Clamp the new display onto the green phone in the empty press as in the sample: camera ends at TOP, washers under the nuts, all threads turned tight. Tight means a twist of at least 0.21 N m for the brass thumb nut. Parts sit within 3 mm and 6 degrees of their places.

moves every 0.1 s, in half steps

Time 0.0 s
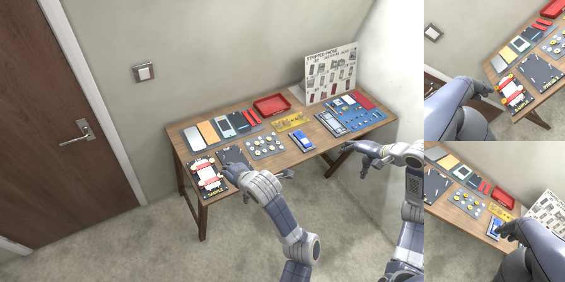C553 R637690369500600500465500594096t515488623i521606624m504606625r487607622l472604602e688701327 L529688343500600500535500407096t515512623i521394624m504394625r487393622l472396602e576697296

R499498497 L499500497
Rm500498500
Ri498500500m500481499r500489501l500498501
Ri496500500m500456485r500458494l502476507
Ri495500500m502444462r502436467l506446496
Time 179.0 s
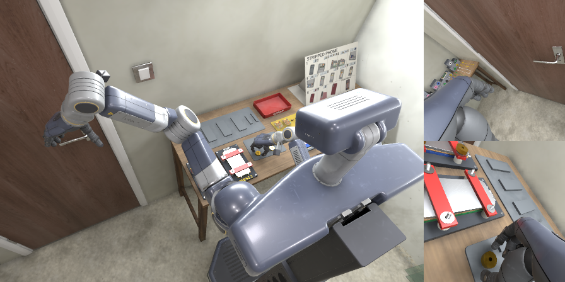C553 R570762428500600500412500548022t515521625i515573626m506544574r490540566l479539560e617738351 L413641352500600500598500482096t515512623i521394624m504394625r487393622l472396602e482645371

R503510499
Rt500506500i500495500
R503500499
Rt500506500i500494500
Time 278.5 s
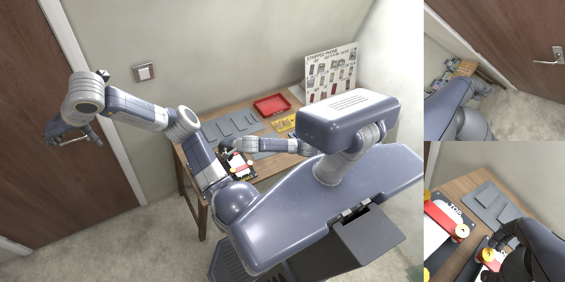C553 R526748413500600500436500577038t515520625i524573626m506574625r490541566l478539560e616718407 L413641352500600500598500482096t515512623i521394624m504394625r487393622l472396602e482645371

R510492483499422502500e567478518
R510494483499422502500e559470521
R511496481500422500500e548462525
R511496481500422500500
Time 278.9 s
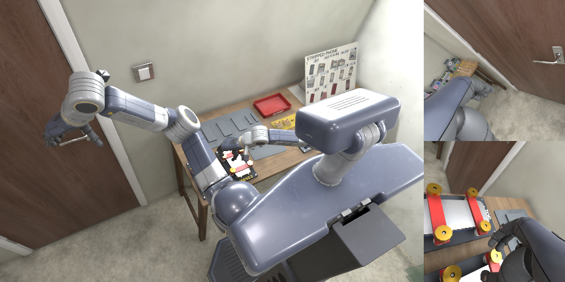C553 R528747409500600501404500527038t515520625i524573626m506574625r490541566l478539560e629712411 L413641352500600500598500482096t515512623i521394624m504394625r487393622l472396602e482645371

R510496483498422499500
R510498483498422499500
R510500483500422500500
R510500483500422500500
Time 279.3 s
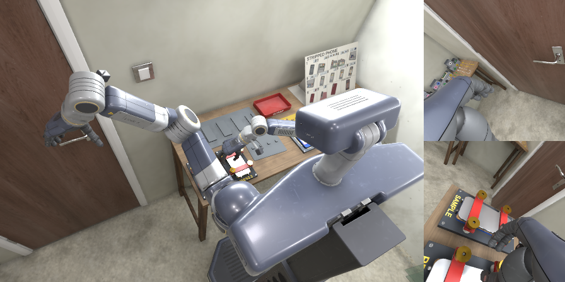C553 R531747405500600501405501469038t515520625i524573626m506574625r490541566l478539560e632702418 L413641352500600500598500482096t515512623i521394624m504394625r487393622l472396602e482645371

R509500480500422500500
R509502480499420502500
R509502480499420502500
R511504481500422500500e440482516
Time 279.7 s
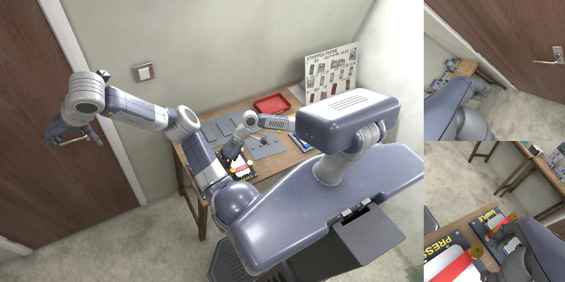C553 R532748401500600500440500420038t515520625i524573626m506574625r490541566l478539560e624699421 L413641352500600500598500482096t515512623i521394624m504394625r487393622l472396602e482645371

R510506483500422500500e433478515
R509508485500420500500e430482509
R508512484500426500500e430486503
R507514485500440500500e443488500
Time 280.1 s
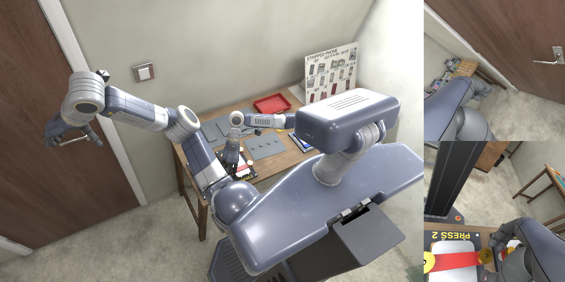C553 R534750398500600500493500400038t515520625i524573626m506574625r490541566l478539560e609695423 L412641352500600500598500482096t515512623i521394624m504394625r487393622l472396602e482645371

R508518488500456500500e459492498
R509520491500478500500e479502497
R507520494
R504512497
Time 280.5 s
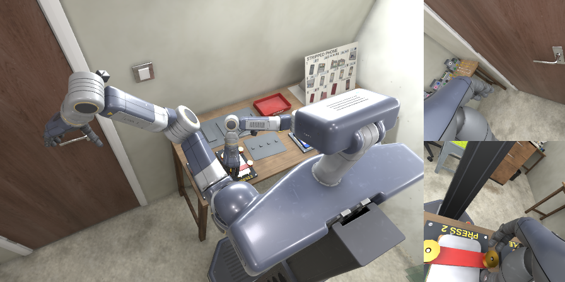C553 R535755396500600499507499400038t515520625i524573626m506574625r490541566l478539560e604696423 L412641352500600500598500482096t515512623i521394624m504394625r487393622l472396602e482645371

hold
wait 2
R500500500t500505500i500495500m500496500
Rt500512500i500488500m500488500
Rt500509500i500491500m500491500
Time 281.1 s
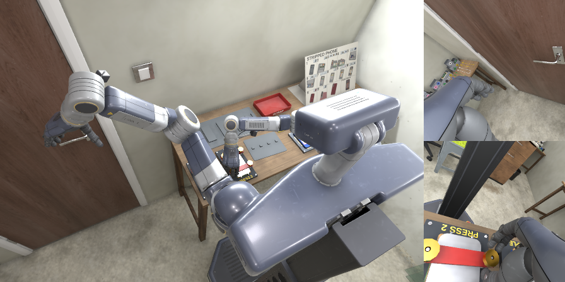C553 R534755397500600500507500400029t515525625i524569626m506570625r490541566l478539560e604696422 L412641352500600500598500482096t515512623i521394624m504394625r487393622l472396602e482645370

Rt501510498i499495499m500496499r500500499l501501499
Rt502519493i498491496m500494496r500500497l501501498
Rt503530487i498485494m500488494l501500497
R502498496500502500500t503527489i498485495m500489495r500500497l501500497
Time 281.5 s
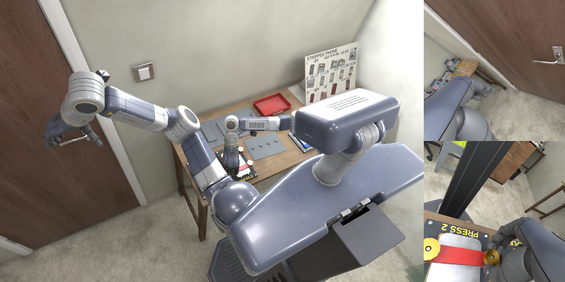C553 R534755397500600500507500400019t515531624i524565625m506564624r490541564l479539558e604696422 L412641352500600500598500482096t515512623i521394624m504394625r487393622l472396602e482645370

R502496496500514500500t502520493i498488496m500492497r500500497
R504496497500530500500t502521492i498488496l500500498
R504496497502548501500t503524491i498486496m499491497r500500497l500500498
R502496496502564501500t505520493i498489497m499493498l500500498e564518495
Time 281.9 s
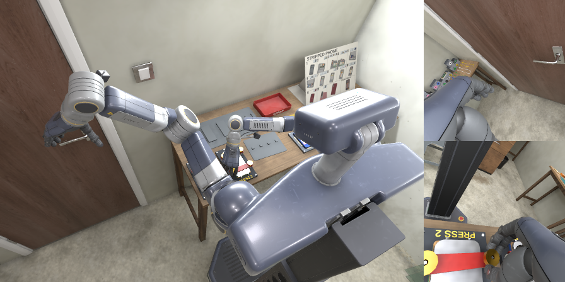C553 R534755397500600500485500401018t512531624i524564625m507564624r491540561l479539555e611698422 L412641352500600500598500482096t515512623i521394624m504394625r487393622l472396602e482645370

R502498496500582500500t507521493i498489497m499492497r500500497l500501498
R501498498499594502500t508525491i497488496m499491496l500501498e585526478
R501498498499594502500t508528489i497486495m500489495r499501498l500501498
R501498498500588500500t508526490m500490496r499501498l500501498
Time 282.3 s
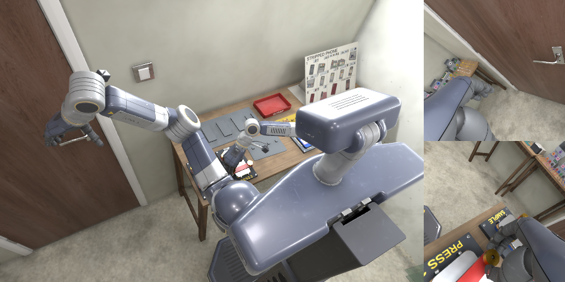C553 R535755397500600500427500432018t512531624i524564625m506564624r490540558l479540553e628704418 L413641352500600500598500482096t515512623i521394624m504394625r487393622l472396602e482645371

R499496497500576500500t508521492i498489496m500493497
R499498497500562500500t509525491i498487496m499491497r500501499l500501499
R501498498500548500500t509528489i498486495m499490496e518516484
R501498498500540500500t510530488i498486495m500489496r500502499
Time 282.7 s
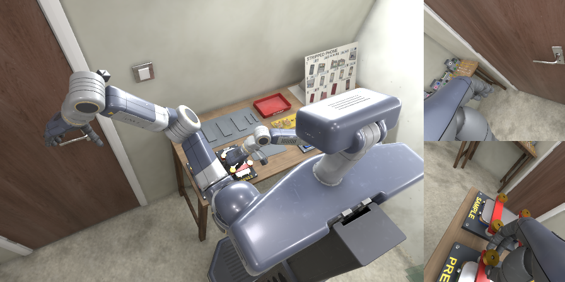C553 R535755397500600500404500473017t511531624i524564625m505563624r490542557l478541551e636708412 L413641352500600500598500482096t515512623i521394624m504394625r487393622l472396602e482645371

R499498497500536500500
R499498497500536500500i497486495
R501498498500536500500t512530487m499489495
R501498498501536498500
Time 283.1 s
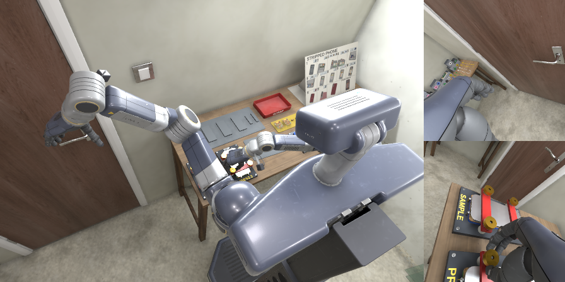C553 R535755397499600500400499500017t510531624i524563625m506563624r490543556l478542551e638714407 L413641352500600500598500482096t515512623i521394624m504394625r487393622l472396602e482645371

R499498497501536498500
R499498497500538500500
R500498500500538500500t514530487
R500498500500536500500e483524475
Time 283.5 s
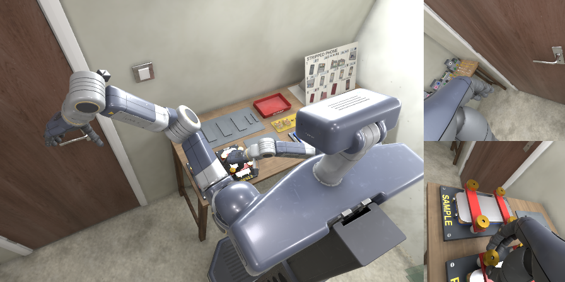C553 R535755397499600500403499524017t510531624i524563625m506563624r490543556l478542551e636721400 L413641352500600500598500482096t515512623i521394624m504394625r487393622l472396602e482645371

R501498498501536498500
R499498497499536497500
R500498496498538499500t516530487i497485495m500492497
R500498496500538500500t513523491i498489496m500495498
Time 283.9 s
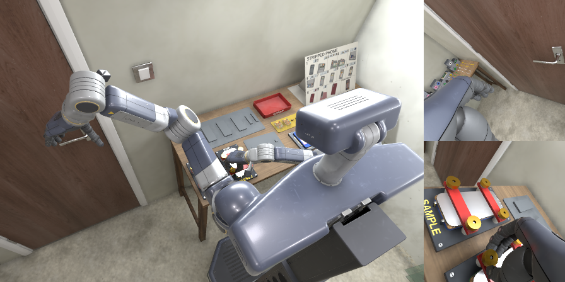C553 R535755397499600500415500552016t509531623i524563625m505561623r490543556l478542551e633726393 L413641352500600500598500482096t515512623i521394624m504394625r487393622l472396602e482645371

R500498496501536498500t505508498i499496499m500499499
R500498496501534498500t501499500i500501500m500501500
R500500496501522498500t502498500i499503500m500502500
Rt503497500i500504500m500504500
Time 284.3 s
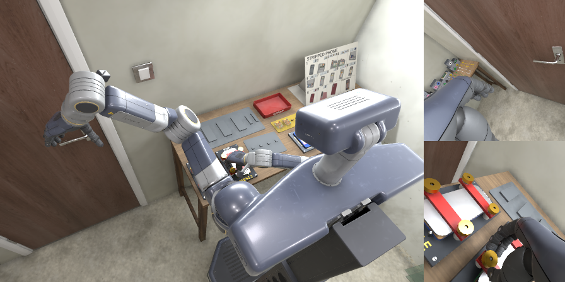C553 R534754397499600500429499570020t506528623i525565625m505562623r490543556l478542551e628730388 L413641352500600500598500482096t515512623i521394624m504394625r487393622l472396602e482645371

Rt503497500i500505500m500505500
R504502497499500497500t505492500i500507500m500511501r500498504l500499504
Rt506492501m501509502r500499503l500499503
Rt505495501m501505502r500498507l501498506
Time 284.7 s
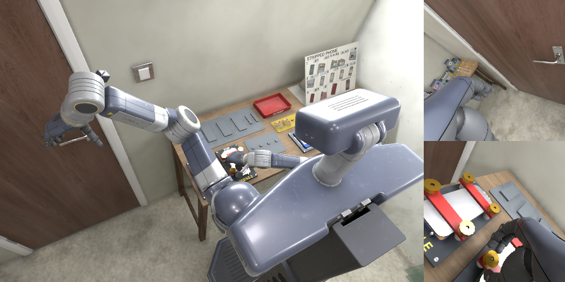C553 R534755396499600500429500570035t512521624i524572625m505572624r490541559l478541554e627730388 L412641352500600500598500482096t515512623i521394624m504394625r487393622l472396602e482645371

Rm501501501l500499503
R503500499r500500504l500500503
R503500499500494500500t501502500m500499500r500499503l501499503
R503500499500484500500r500500502
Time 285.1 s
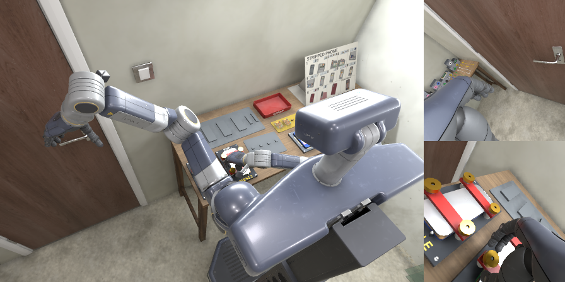C553 R534755396500600500428500569038t515520624i524573625m506573625r490541564l478540558e628730388 L412641352500600500598500482096t515512623i521394624m504394625r487393622l472396602e482645371

R503500499500472500500r500500502l500500501e522480528
R503500499500458500500r500500501l500500501
R503498499500446500500
R503498499500436500500
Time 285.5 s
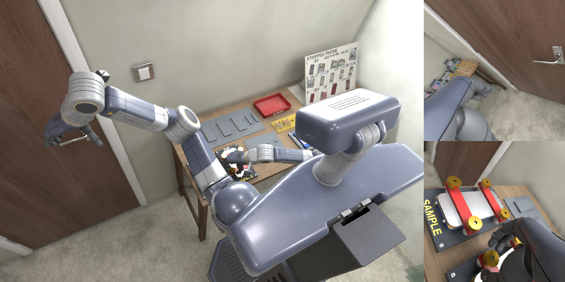C553 R534755396500600500410500544036t515521624i524573625m506572625r490540566l479539559e633724396 L412641352500600500598500482096t515512623i521394624m504394625r487393622l472396602e482645371

R503498499500432500500
R503500499499432502500
R501498498499440502500
R501498498499450502500
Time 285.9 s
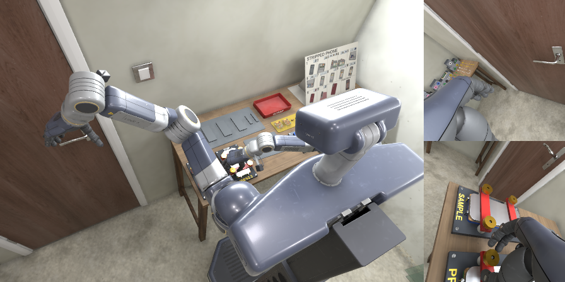C553 R535755396500600500400500495036t515521624i524573625m506572625r490540566l479539560e637712409 L413641352500600500598500482096t515512623i521394624m504394625r487393622l472396602e482645371

R500498500499466502500e495466531
hold
hold
R504500497500500500500
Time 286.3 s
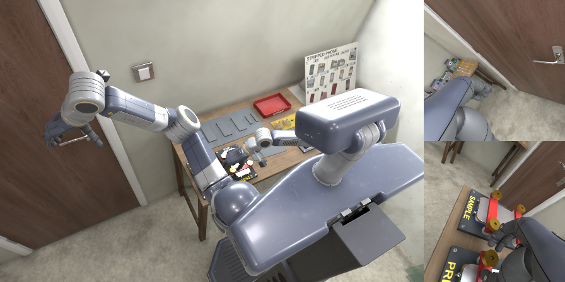C553 R534755397500600500402500480036t515521624i524573625m506572625r490540566l479539560e637708412 L413641352500600500598500482096t515512623i521394624m504394625r487393622l472396602e482645371

Rt500508500i499493500m500492500
Rt500512500i499489500m500488500
R501498498i500489500
Rt500504500i500496500m500499500
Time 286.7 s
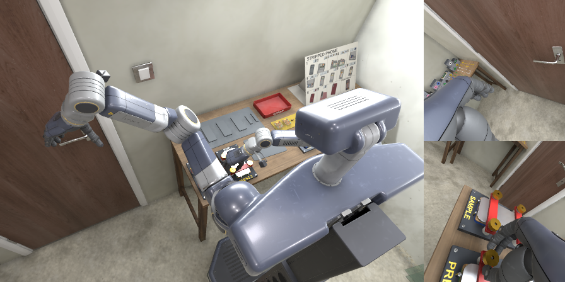C553 R534755397500600500402500480021t515528625i524565625m506565626r490540566l479539560e637708412 L413641352500600500598500482096t515512623i521394624m504394625r487393622l472396602e482645371

Rt500506498i499500499m500497498
Rt502519493i498495497m500491495r500500498l500501498
Rt503530488i498488496m499485493r500500497l501500497
Rt503531487i498486496m499484493
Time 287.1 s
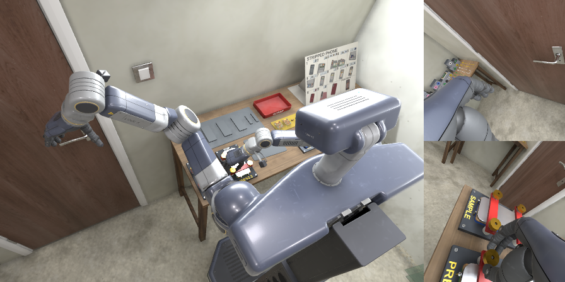C553 R535755397500600500402500480019t515531624i524564625m506564625r490540564l479539558e637708412 L413641352500600500598500482096t515512623i521394624m504394625r487393622l472396602e482645371

R501498498500508500500i498486496m499483493r500500497l501501497
R501498498500520500500r500500497l501501497
R501500498500532500500
R501498498500540500500r500500497l500500498
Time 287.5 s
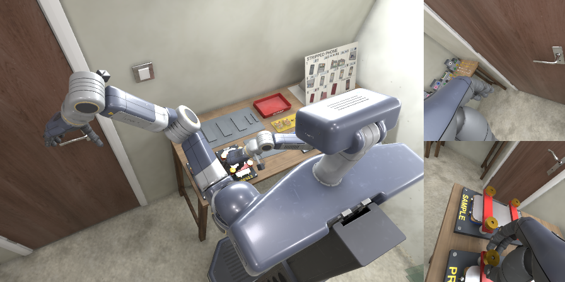C553 R535755396500600500400500494018t513531624i524564625m506564625r490540561l479540555e638711409 L413641352500600500598500482096t515512623i521394624m504394625r487393622l472396602e482645371

R500498500500542500500
R500500500500540500500t508530488r500501497l500500498
R501498503501536498500
R501498503501536498500t512530488l500501498
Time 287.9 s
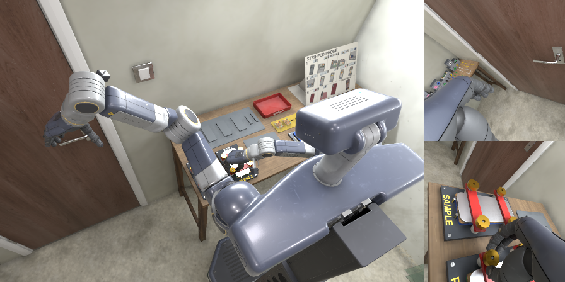C553 R535755397500600499404500527017t509531624i524563625m506563625r490541558l479540552e636719402 L413641352500600500598500482096t515512623i521394624m504394625r487393622l472396602e482645371

R501498498502536501500t512530487i498487495r499501498
R501498498502534501500
R501498498500534500500t514530487r499501499l500501499e480522477
R502498496500536500500
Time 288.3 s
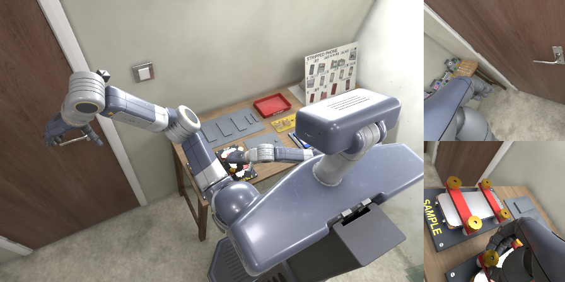C553 R535755397500600500414500551015t508532623i525562624m506562625r490542556l478541551e633725396 L413641352500600500598500482096t515512623i521394624m504394625r487393622l472396602e482645371

R502498496500536500500t517530487i497488496r500502499
R500498496500534500500
R500498496501534498500t518529487i496485495m500489494
R498498490500534500500i496484494m500492496
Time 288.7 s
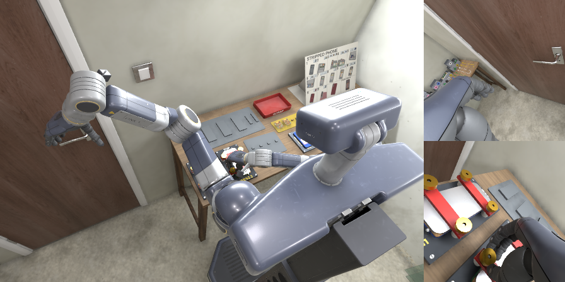C553 R536755398500600501431500573011t510534623i524564625m506556622r490543556l478542551e628729389 L413641352500600500598500482096t515512623i521394624m504394625r487393622l472396602e482645371

R494498489499534502500t516528488m500495498
R494498489498534499500e463510485
R492498488498534499500t509514496i499492498m500499500e461506493
R492498489500534500500t501499500i501500500m500502500
